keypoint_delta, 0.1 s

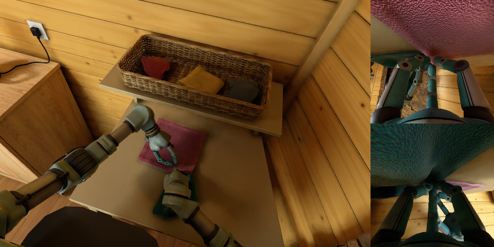R 22 849 385, 0 76 65, -85 -34 40, 0, tips 0 -4 148, 5 4 146, -5 4 148. L 8 830 446, 54 74 -40, 23 33 92, 9, tips 0 13 146, 11 -7 147, -11 -7 146. Base. Camera 874, 6 79 61, 100 -7 0

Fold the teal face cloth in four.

R500502500549521476451481522t500536470i462477457m539476454 L500500500501501504499498496t500500500i500500500m500500500 B500500500
